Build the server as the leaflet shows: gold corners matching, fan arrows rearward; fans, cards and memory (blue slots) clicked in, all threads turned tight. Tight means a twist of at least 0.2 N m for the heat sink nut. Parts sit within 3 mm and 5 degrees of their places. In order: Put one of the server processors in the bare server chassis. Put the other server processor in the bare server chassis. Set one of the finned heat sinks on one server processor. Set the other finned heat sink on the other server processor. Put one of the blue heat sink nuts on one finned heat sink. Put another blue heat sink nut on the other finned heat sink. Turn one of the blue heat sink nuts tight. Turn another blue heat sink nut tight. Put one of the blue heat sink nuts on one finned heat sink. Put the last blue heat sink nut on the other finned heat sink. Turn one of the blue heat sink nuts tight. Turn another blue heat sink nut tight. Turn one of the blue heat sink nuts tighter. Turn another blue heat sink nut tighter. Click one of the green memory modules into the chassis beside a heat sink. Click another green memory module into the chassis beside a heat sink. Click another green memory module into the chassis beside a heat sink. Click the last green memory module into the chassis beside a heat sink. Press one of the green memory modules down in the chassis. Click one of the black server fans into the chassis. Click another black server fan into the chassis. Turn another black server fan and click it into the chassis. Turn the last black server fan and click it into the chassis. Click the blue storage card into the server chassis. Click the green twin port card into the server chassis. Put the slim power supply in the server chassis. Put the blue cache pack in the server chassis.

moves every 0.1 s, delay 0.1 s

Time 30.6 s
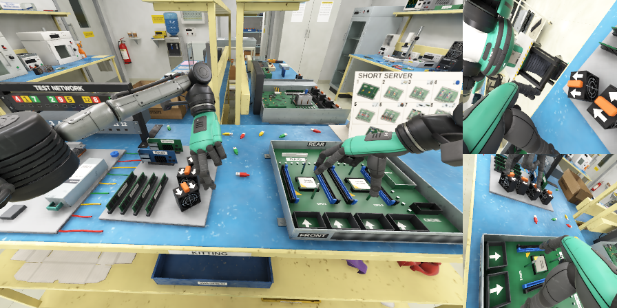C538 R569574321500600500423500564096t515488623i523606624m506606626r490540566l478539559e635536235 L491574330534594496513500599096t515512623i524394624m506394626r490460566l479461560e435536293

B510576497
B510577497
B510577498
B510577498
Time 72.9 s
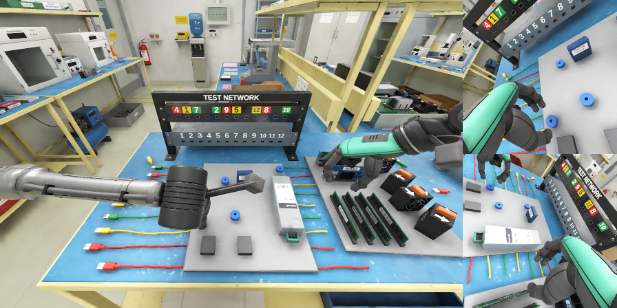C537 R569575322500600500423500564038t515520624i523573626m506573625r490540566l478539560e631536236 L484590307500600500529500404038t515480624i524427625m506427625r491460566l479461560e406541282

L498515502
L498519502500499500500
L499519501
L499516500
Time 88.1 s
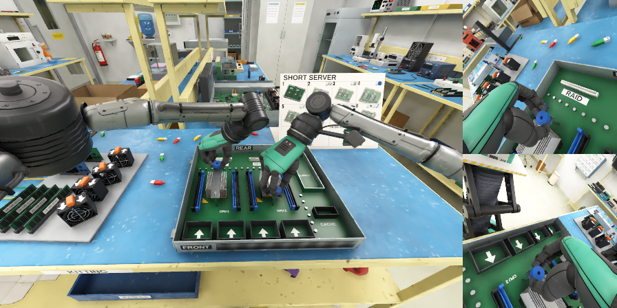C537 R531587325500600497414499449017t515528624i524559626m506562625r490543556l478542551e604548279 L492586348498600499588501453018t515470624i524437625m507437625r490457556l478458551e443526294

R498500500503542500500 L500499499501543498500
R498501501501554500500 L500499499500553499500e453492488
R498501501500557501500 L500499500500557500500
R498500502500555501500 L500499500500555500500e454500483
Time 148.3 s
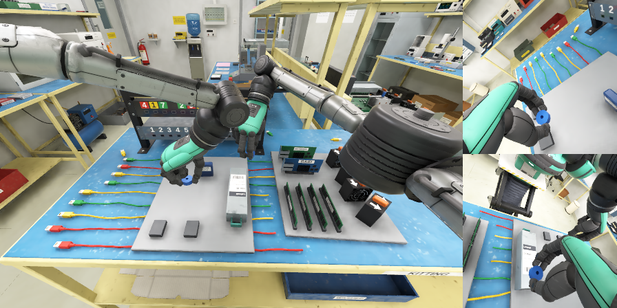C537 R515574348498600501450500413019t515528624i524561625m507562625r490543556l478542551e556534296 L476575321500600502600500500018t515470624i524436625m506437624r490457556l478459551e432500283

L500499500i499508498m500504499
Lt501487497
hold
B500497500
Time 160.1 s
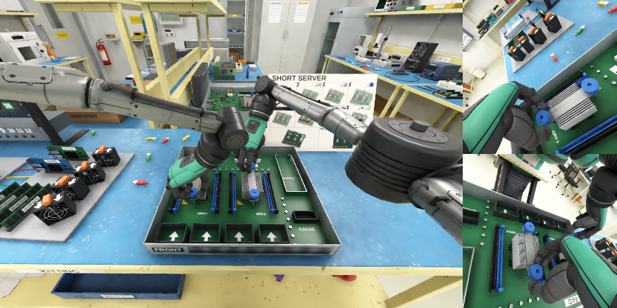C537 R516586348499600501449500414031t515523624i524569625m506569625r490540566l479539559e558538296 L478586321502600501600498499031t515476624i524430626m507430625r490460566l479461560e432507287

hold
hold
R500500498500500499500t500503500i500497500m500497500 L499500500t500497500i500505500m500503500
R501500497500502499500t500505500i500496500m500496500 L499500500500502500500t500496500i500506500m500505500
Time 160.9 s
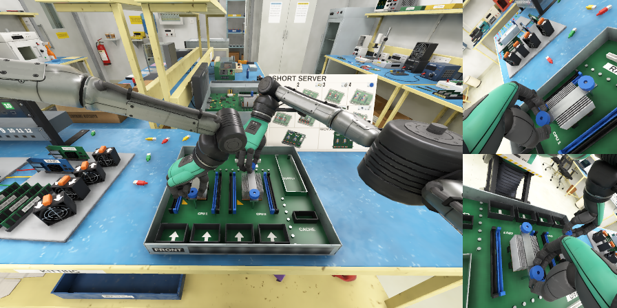C537 R517586348501600501434501425023t515527625i524565625m506565625r490540566l479539559e568539295 L478586321502600501598498481022t516473624i524436626m507435625r490460566l479461560e430506286

R499498498501559501500t501509498i499498499m500498499r500500499l500500499 L500499498501559500500t500487496i498507497m499505497r500500497l500500497e463491480
R499499499500560501500t502517495i499494498m499495497r500500497l500500497 L501499498501559500500t501481494i498510497m499507496l501500497
R499499500500557501500t503522493i499491497m499492496e543488477 L501498498501556500500i498511497r500500497
R498499500501553501500t503519494m499491497r500500497 L500498499501552500500i498513496m500509496r500500497l501499497
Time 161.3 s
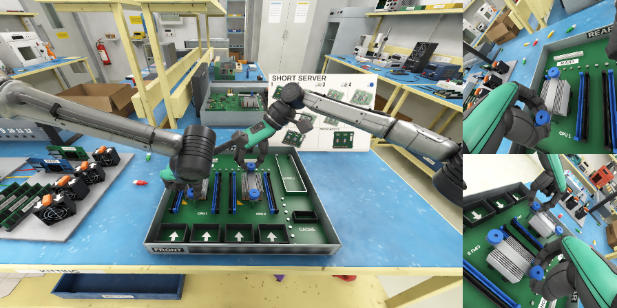C537 R517586348502600501400502494020t514529624i523563625m506564625r490540565l479539558e592539287 L478586320502600500555499417019t516470624i524436625m506436625r490460563l479461557e415503278

R498498501501549501500t502519494m500491497r500500497l501501498 L500498500501549499500m500510496
R499498501501547501500i499493498l501501498 L500497501501546499500r500500497e459523474
R500499501501545501500r500500497l501501498 L500497502501545499500t501484495r500500497l500500498
R500499501501542501500r500500497l500500498 L501497502501542499500
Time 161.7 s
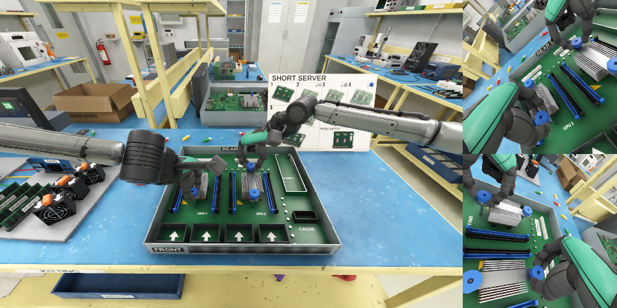C537 R517586348501600501421501561018t515529624i524561624m506563625r490540561l479540555e602532281 L478586321501600500487500401018t515470624i524437625m506436625r490460560l479460555e398509268

R501499501500540500500 L501497502502540499500i499511497r500499498l500500498
R501499501500540500500r500501497l500500498 L502497502502539499500
R501500501501539499500 L502497501502538500500e493514497
R501500500501539499500 L502497501501537500500t501480494i498508497m500507497r499499499l500499499e494525503
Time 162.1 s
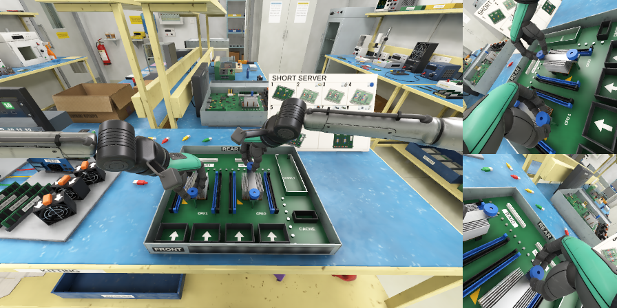C537 R517586348500600501467499594018t514530624i524561624m506564625r490540558l479540553e600528283 L478586321501600500434501425018t515472624i524439625m506438625r491459558l479460552e391515262

R501500500500538499500m499490496r499501499l500501499e486496509 L501498500501537500500e495534506
R501500500500542500500 L501499500501542500500e501538512
R501501500499549499500 L501499499500548500500m500505498r500499499l500499499
R501501500499554499500t501512497i499496499m500493497r500502499l500501499e451501519 L501500499500554500500
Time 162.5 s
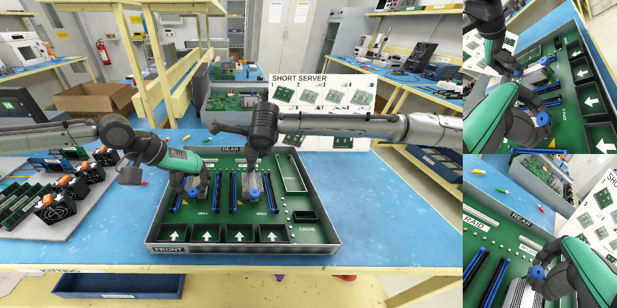C537 R517586348499600501522499597018t515530624i524562625m506564625r490541557l478541552e590527288 L478586321501600501405501470018t516472624i524439625m506439624r490458557l478459552e389527264

R501501501500557500500t501514496i499495499m500492497 L500501500500558500500
R501501500500548499500t501516495i499494498m500491496e456502511 L500501500500549500500
R501501500500527499500t502519494i499493498m500490496 L501501500499528500500
L501501499
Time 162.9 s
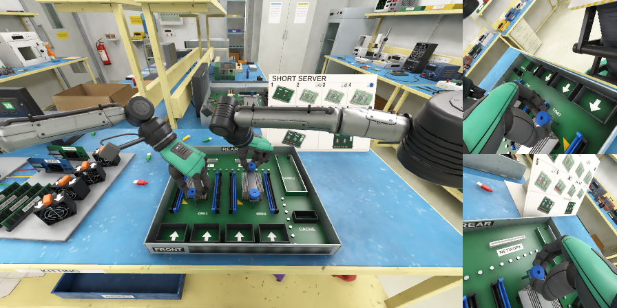C537 R517586349500600501583500556018t515530624i524562625m506564625r490543556l478542551e571528294 L478586321502600501410501543018t516471624i524438625m506438625r490458556l478458551e398533275

Lt499481494i498511497r500499499
hold
R501501500500494500500t501510497i499496499m500495498 L501501499499495501500t499489497i499506498m500504498
R501501499500484500500t500501500i500499500m500499500 L502500499499484501500t500499500i500500499m500501500r500501500
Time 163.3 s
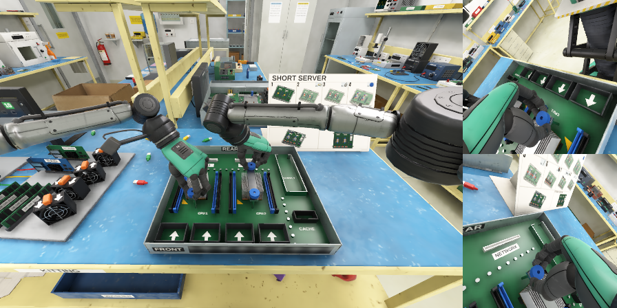C537 R517586349500600501587499549018t515530624i524562625m507564625r490543556l478542551e569528295 L478586321502600501413502550018t516471624i524438626m506438625r490457556l478458551e400533277

R501500499500469500500t500499500i500501500m500501500e528493493 L502500499499469501500t500501500i500499500m500499500
R501500499499454501500t499499500i500502500m500502500 L502499500499454501500t501501500i500498500m500498500
R501500499499446500500t499498500i500502500m500503500e546493484 L501499499499447500500t501501500i500497501m500498500
R501499499500448500500t499498500i500502500m500503500 L501498500500449499500t501502500i500497500m500497500
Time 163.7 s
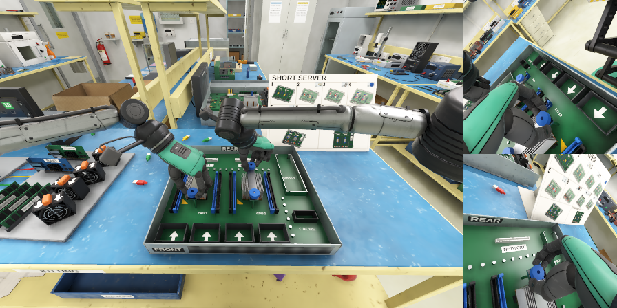C537 R517586348500600501561499579022t516527624i524564625m507565625r490543556l478542551e579526292 L478586321500600500401500511022t516474625i524436625m506436625r490458556l478458551e393532270

R500497500501452501500t499497500i500503500m500503500 L501498500500454499500t501504500i500496500m500496500
R499498501500454501500e533502483 L500499500499456499500
R500498501500455501500r500499501l500499501 L500499500499457499500t500501500i500497500r500500502l500501501
R499498501500456501500i500501500r500499502e522500486 L500499500499457500500t499499500r500499504
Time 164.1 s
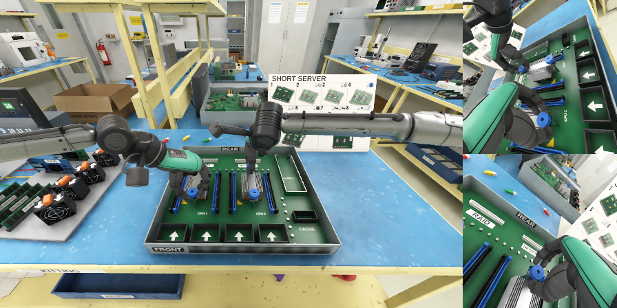C537 R517586349501600500496500600028t515525624i524567625m507568625r490543556l478542551e594526286 L478586321501600500416501445030t517477625i524432626m506432625r490458556l478458551e387528262

R499498500500456501500i500501500m500501500r500498506l500499504 L499500500499457500500m500499501r500501505l501502505
R499497501501456501500i500501500r500499504l501498506 L499500500499456500500r500501503l501501504
R499498500501456501500i500501500r500497505 L499501499499456500500r500503504l501502504
R499498500500455501500r500498504l500500503e499512502 L500501499499456501500t499500500r500502504l501502503
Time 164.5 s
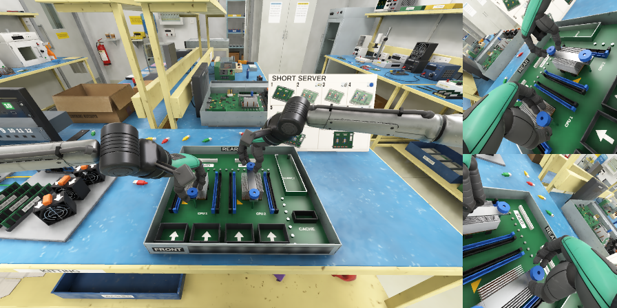C537 R516586349501600500439501579030t515524624i524568625m507569625r490541560l478540554e601528282 L478585321502600500463501407030t516476625i524431626m506431625r490459561l479460555e389526264

R500499499500455501500l500500502 L500501499499455501500
R500499499500453501500e485516511 L500501500499452501500l500500502e537493534
R501500498500448501500r500501501l501499502 L500501499499448501500r500499501
R500499499500443501500r500501501 L500500500498443501500r500499501e549495533
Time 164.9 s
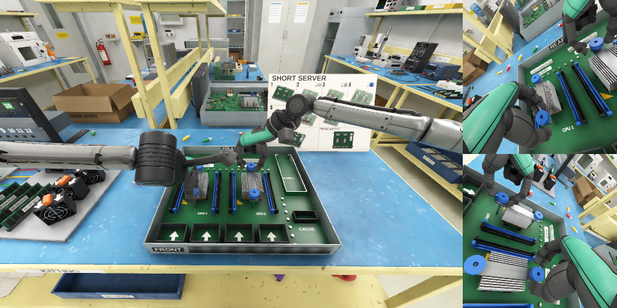C537 R516586348501600501404501527030t515524624i524569625m507570625r490539564l478540558e598534284 L477586321503600501526500404030t515476625i524431626m506431626r490461564l479462558e400524276

R501500499500440501500r500501501 L500501499498441501500r500499501l500499501e552479526
R501500500500440500500r500501501 L500500500498441501500r500500501e554464517
R501500501500443500500 L499499500498443501500e551459508
R501501502500449499500 L500499500498448501500e543470504
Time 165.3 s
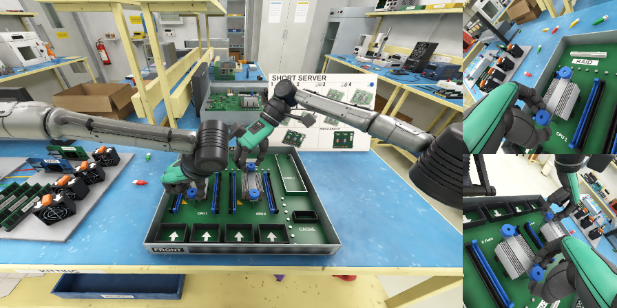C537 R517586348500600501415500447030t515524624i524569625m507570625r490540565l479539559e579538293 L477586320503600501588498453030t515476625i524431626m506431626r490460565l479461559e420517286

R500500501500468499500 L500499500499467501500
R500499500 Le510496501
R501500500501498498500 L500500499500498500500
hold
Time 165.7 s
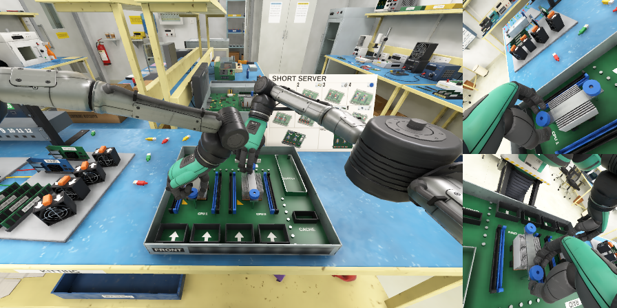C537 R517587348499600500449500414030t515524624i524569625m507570625r490540566l479539560e559538296 L477586321501600501600499500030t515476625i524431626m506431626r490460566l479461559e431509288

hold
hold
R500500500500500500500
Rt500505500i500496500m500496500 Lt500494500i500506500m500506500
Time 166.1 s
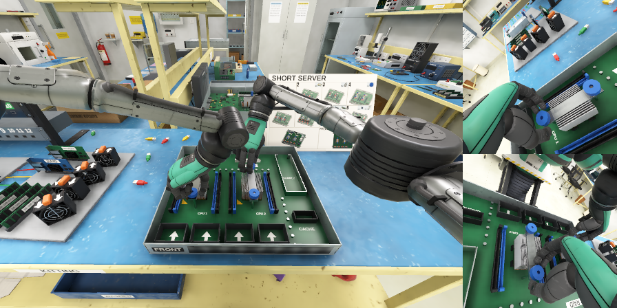C537 R517587348500600501449501414030t515524624i524569625m507570625r490540566l479539560e559537296 L477586321501600501600499500030t515476625i524431626m506431626r490460566l479461559e431509287

hold
R500499499t500505500i500496500m500496500 Lt500494500i500506500m500506500
Rt501500500i500496500m500496500 Lt500499500m500502500
Ri500496500m500496500 Lt501492498i499504499m500503498r500500499
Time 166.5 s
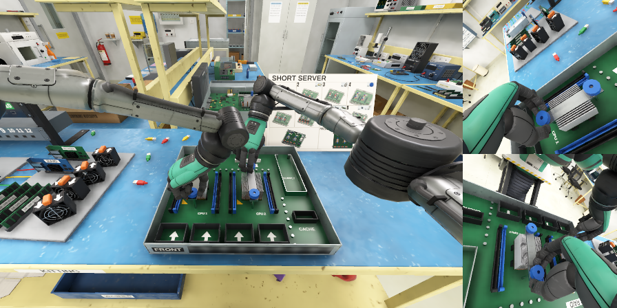C537 R517587348500600501450501414024t514527625i524565625m507566625r490540566l479539560e559537296 L477586321501600501600499500021t515472625i524435626m506436626r490460566l479461559e431509287

Rt501501499i500499500m500498500 Lt501485495i499508497m500507496r500500497l500500497
Rt501509498i499499499r500500499l500500499 Lt502479493i498510496m500509496l501500497
Rt501515496i499497498m499497498r500500497l500500497 L500499500r500500497
R500499500500507500500t501517496i499495499m499496498l501500497 L500499500500507500500i498511497r500500497l501499498
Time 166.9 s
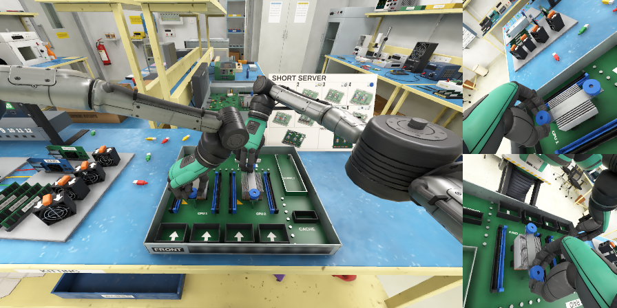C537 R517587348500600501450501414021t515528624i524563625m507564625r490540565l479539559e559537296 L478586321501600501600499500018t515470624i524436625m506438625r491460563l479461557e431509287

R499498498500520500500i499494499m499495498r500500497 L500498499500520500500l500500498
R499498498500536500500t502516496i499493499m500494498r500500497l501501497e554501493 L500498499500536500500r500500497l500500498e485489492
R499498497500549500500t503518494i499492497m500493497 L501499499501549500500r500500497l500500498
R499498497500557500500t503519494r500500497 L501498498501557500500
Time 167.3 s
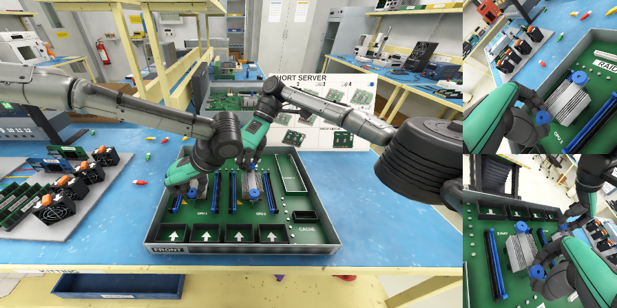C538 R517586348501600501423502437019t514529624i524563625m506563624r490540561l479540555e570538294 L477586320501600500594499465018t515470624i524436626m506438625r491460560l479460554e428507285

R498498498501560501500i498492497r500500497l500500498e561495475 L501498498501559499500r499499498l500499498e458494477
R497498499501558501500l500500498 L500498498501557499500
R497497499501553501500r500501497l500500498e535480479 L500498498501553500500e456503473
R498498500501550501500e523474484 L501498499501549500500i498512496m500509496r500499499l500499499
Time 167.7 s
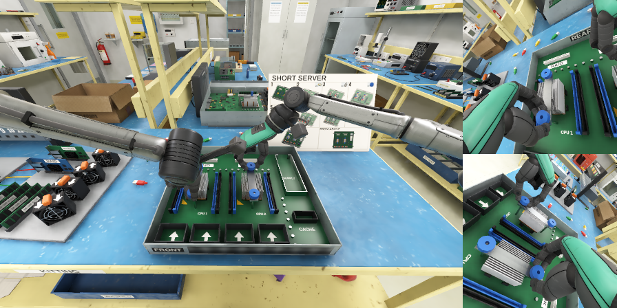C537 R517586348502600501401502514018t513529624i523562625m506562624r490540558l479540553e595536286 L477586320502600500538500408018t515469624i524436626m506437625r490459558l479459552e412505277

R498498500501547501500 L501497500501546499500
R499498500501544501500t504520494r499501499l500501499e505472492 L501497501501544499500
R499498501501542501500e495472498 L501496502501542499500r500499499
R500498501501540501500 L502496502501540499500
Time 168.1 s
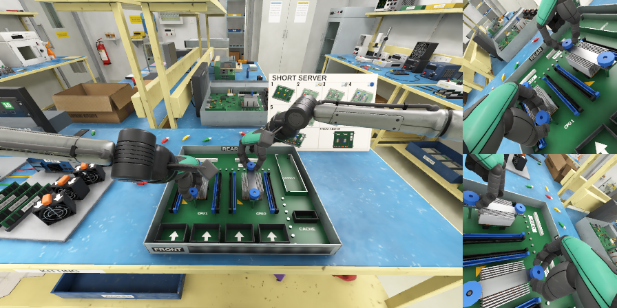C537 R517586348501600501429500571018t513529624i523562625m506562624r490541557l479541552e601526281 L478586321501600500474500403018t515470624i524436626m506437625r490459557l478459552e397509267

R500499500501539500500r500502499l500501499e487482505 L502497501501538499500
R500499500501538500500 L503497501501537499500
R500499500501538499500 L503496501501537499500e489524498
R500499500500538499500 L503496500501537499500e491535504
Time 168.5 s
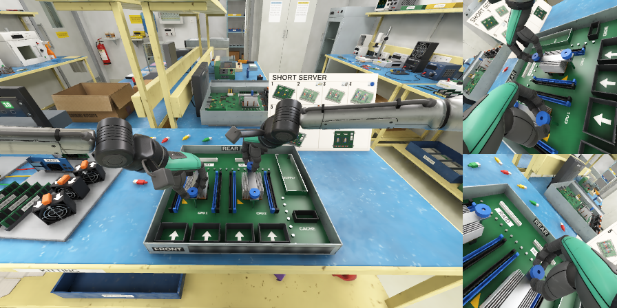C538 R517586348500600501476499597018t513530624i523563625m506563624r490543556l478542551e597518282 L478586321501600500428501431018t514471624i524438625m506439625r490458556l478459551e392512261

R500500500500539499500 L502497499501538499500i499508497m500506497r500499499e495539506
R501500500500543499500 L502498499501543500500e502539513
R501500499500550499500 L502499498500549500500e511535521
R501500500500555499500 L501500498500555500500t502478493m500506498
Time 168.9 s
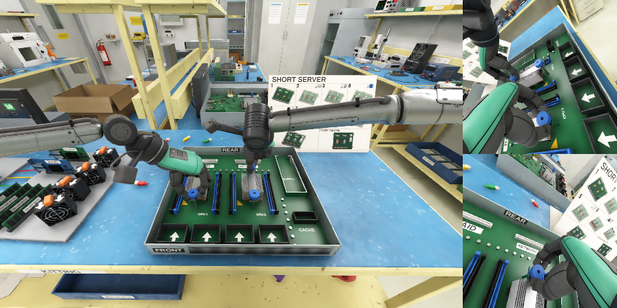C537 R517587349499600501534500594018t514530624i523564625m506563624r490543556l478542550e586516288 L478587321501600501402501482018t516472624i524438625m506439624r490457556l478459551e389528265

R501501501500558499500e448509516 L500501499500558500500
R501500501500545498500 L500500499499545500500
R501500501500522498500 L501500498498523500500
R501500501500506499500 Lt500481494i498511497
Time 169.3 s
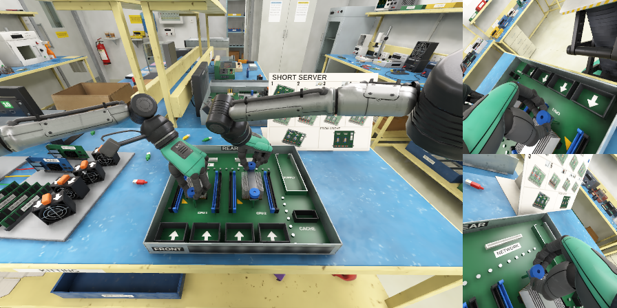C538 R517586348500600501586500551018t514530624i523564625m506563624r490543556l478542550e568517293 L478585321502600501412501548017t517470624i525437625m506438625r490457556l478459551e398534275

hold
Rt504517494 Li498510497
R501500500500492500500t502508498i499495499m500497499 L501500498500493501500t500491498i499504499m500503499
R501500499500481500500t499500500i500501500m500501500 L501500498499482500500t501500500i500499500m500499500
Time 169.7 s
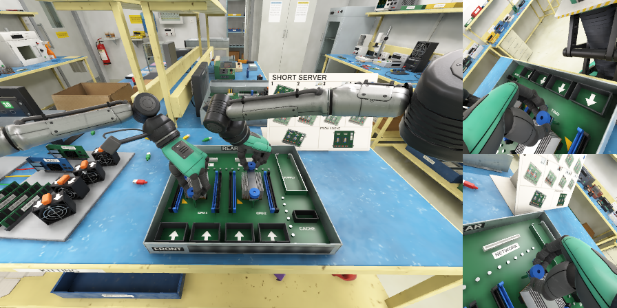C538 R517586348500600501587499550018t514530624i523564625m506563624r490543556l478542550e566518293 L478585321502600501413501549018t516471624i525438625m506438625r490457556l478459551e400535277

R501500499500466500500t500499500 L501499499499466500500t501501500i500498500e480494480
R501500499500452500500t499499500i500502500m500502500 L501499499499451500500t502501500i500498500m500498500
R500499499500446500500t500499500i500502500m500502500e546494485 L501498499499446500500t502501500i500497500m500498500
R500498499500449501500t500498500i500503500m500503500 L501498499499450499500t501502500i500496500m500496500
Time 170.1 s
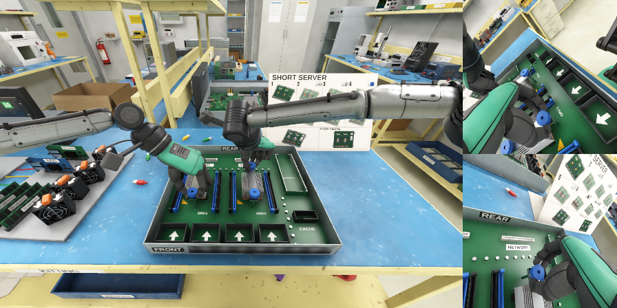C537 R517586348501600501549499587023t514528624i523566625m506565624r490543556l478542550e577516290 L478586320501600501400501498023t516474625i525435625m506436625r490457556l478459551e393533269

R500498500500454501500t499497500i500502500m500503500e538501484 L501497500500454499500t500503499i500496500m500494500r500502503l500501503
R500499501500455501500t500497500r500499501l500499501 L500499500499455499500i499497500m500495500r500502506
R500499502500455500500i500501500r500499502l501497503e527504487 L500499501499455499500t499501500r500501504l501503504
R499499502500456500500t501499500m500501501r500498506l500499504e520503489 L499500500499456500500r499499505l501501504
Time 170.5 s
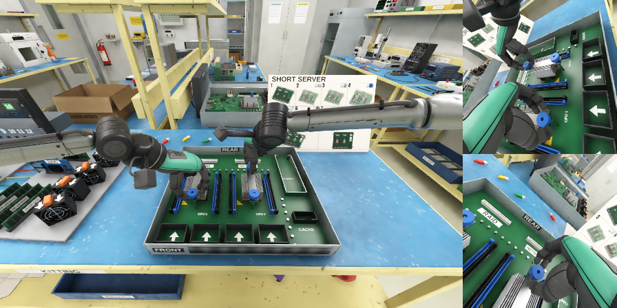C537 R517587349501600501484499599028t514525624i523568625m506568624r490543556l478541551e593517284 L478586321501600500423501436030t516476624i524431625m506430625r490459560l478460554e387529262

R499498501500458501500i500501500r500499504l500499503 L500500500499458500500r500500505l500501504
R499498501500459501500r500498507l501500506 L500499500500459500500r500501505
R499499500499459501500r500499505 L500501499499459501500l500500502
R499499500500459501500e504531504 L499500499499458501500
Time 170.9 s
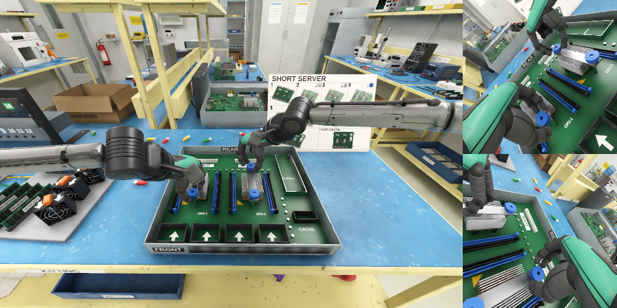C537 R516586349501600501431500572030t515525624i523569625m506569625r490540563l479539557e600520281 L478586321502600501472501404031t515476625i524431625m506430625r490460565l478461558e389527265

R500499499500458501500r500500502l500500502 L500500500499458501500l501500501
R501500498500455500500 L500501500499456501500e534495531
R501499499500450500500 L500500499499450501500
R500500499500444500500 L500500499499444501500e545495532
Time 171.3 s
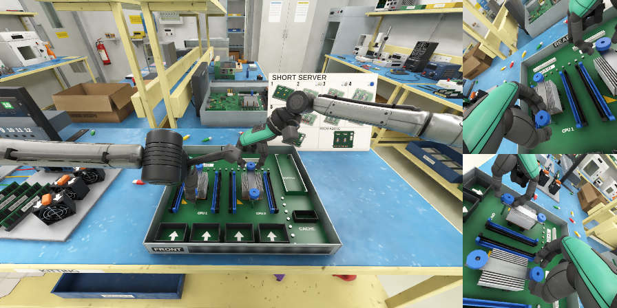C537 R516586348501600501402501519030t515524624i523569625m506569625r490540566l479539560e598531284 L477586321502600501533500406031t515476625i524431625m506430625r490460566l479461559e400526276

R501501499500441500500 L500501499498441500500e551483527
R501500500500440501500 L500501500498440501500e551465518
R501501501500443500500 L500500500498442501500e550460510
R501501501500448499500 L499499500499447501500e544463503
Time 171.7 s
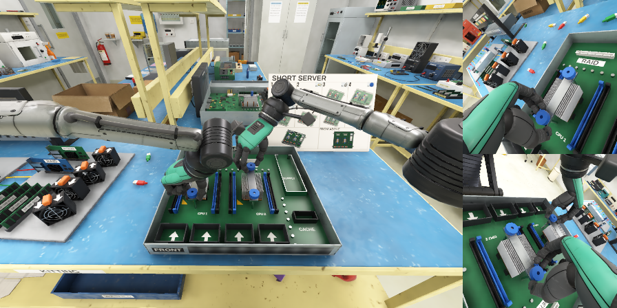C537 R517587348499600501420500440030t515524624i523569625m506569625r490540566l479539560e580537292 L477587320502600501592499460031t515476625i524431625m506430625r490460566l479461559e419519286

R501501501500466498500 L499499500499465500500e529477500
R500499501500485499500
hold
R501499500501500499500
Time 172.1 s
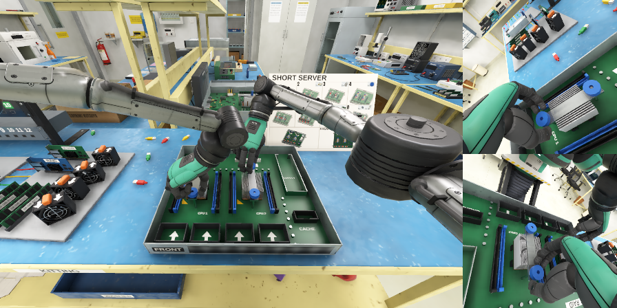C537 R517586348499600500450500413030t515524624i523569625m506569625r490540566l479539560e559537296 L477586321502600501600498500031t515476625i524431625m506430625r490460566l479461559e431508287

hold
hold
Rt500503500i500499500m500498500 Lt500497500i500502500m500502500
Rt500505500i500496500m500495500 Lt500494500i500505500m500505500
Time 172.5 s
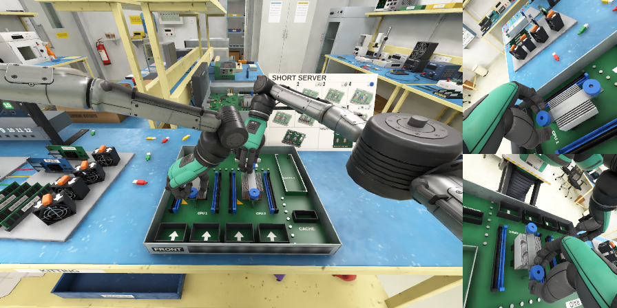C537 R517586348500600501450501414030t515524624i523569625m506569625r490540566l479539560e559537296 L477586321502600501600498500031t515476625i524431625m506430625r490460566l479461559e431508287

R500499499t500505500
Rt500505500i500496500m500495500 Lt500499500i500505500m500505500
Rt501500500i500496500m500496500 Li500505500m500505500
Rt500499500m500499500 Lt500494498i500502499m500501499
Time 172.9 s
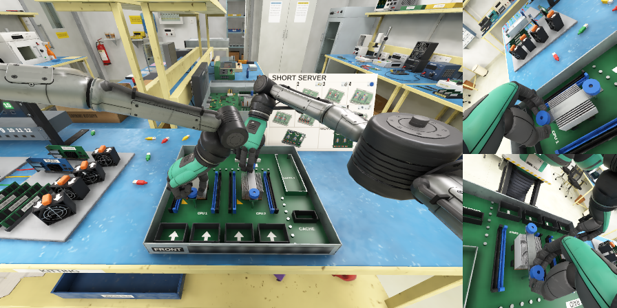C537 R517586348500600501449501414022t515528625i523565625m506565626r490540566l479539560e559537296 L477586320502600501600498500022t515473625i524436626m506436625r490460566l479461559e431508287

Rt501505499i500499500m500497499 Lt500488497i499503499m500503498r500500497l500500498
Rt501514497i500498499m500495498r500500498l500500498 Lt501483495i499504498m500504497
Rt501517495i499496498m500493497r500500497 Lt501483495i499506498m500505498r500500497l501500497
Rl501500497 Lt501483495i499507498m500506498r500500497l501499497
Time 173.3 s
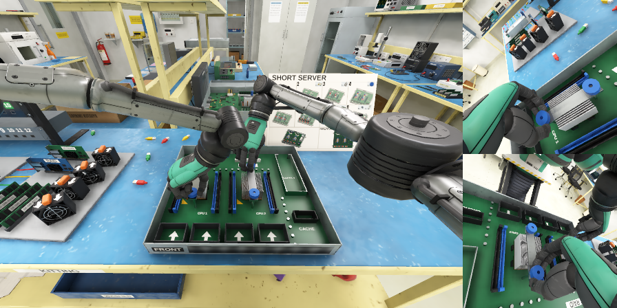C537 R517586348500600501450501414019t515529625i524563625m506564626r490540565l479539559e559537296 L477586320502600501600498500019t516471624i524437625m506437624r490460564l479461558e431508287

R499500499500501500500i499494499m500491497r500500497 L499499500500501500500t501482495i499508498m499507498r500500497
R499499498500512500500t501514496r500500497l501501498 L500499499500512500500t501481494m499507497r500500497l500500498
R499499498500526500500l500500498 L500499499501526500500r500500497l500500498
R499498498500542500500t501516496r500500497l500500498e558500490 L500499498501541500500l500500498e482490489
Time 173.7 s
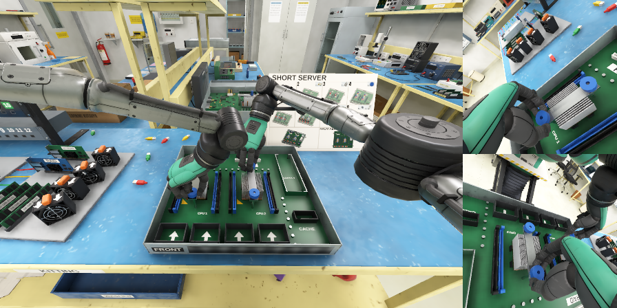C537 R517586348500600501440501420019t515529624i523562625m506563626r490540561l479540556e562537295 L478586320502600500599498489018t516471624i524437625m506437624r490460560l479460555e431508287

R498498498500553500500i500496499l500500498 L500498498501553500500i498508497r500499497l500499498
R498498499500559500500t501518495i499495498m499492496r500501497l500501498e565495478 L500498498501559500500e463490481
R498498499501560501500t502520494m499490496l500501498 L500498498501560500500
R498498499501556501500t502522493i499494498l500501498e544484477 L500498499501556500500i499510497r499499499l500499499e455501475
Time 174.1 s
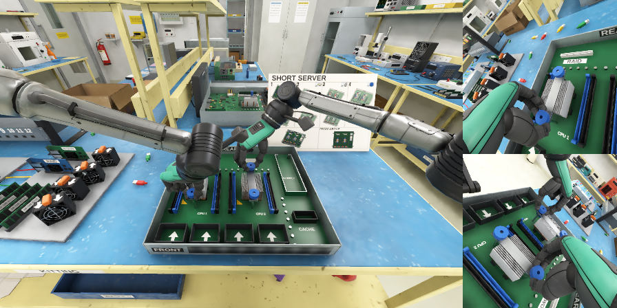C537 R517586348502600501402502482018t515529625i523561625m506563626r490540558l479540553e586536290 L478586320502600500565499424018t516470624i523436625m506436624r491459557l479460552e420505281

R498498500500551501500m500490496r499501498l500501498e529476481 L500498499501551500500
R498499501500548501500 L500497500501547499500
R499499501501545501500e507469490 L500497501501545499500m500509497r500499499l500499499e463511473
R499499501501542500500r500502499 L500497502501543499500
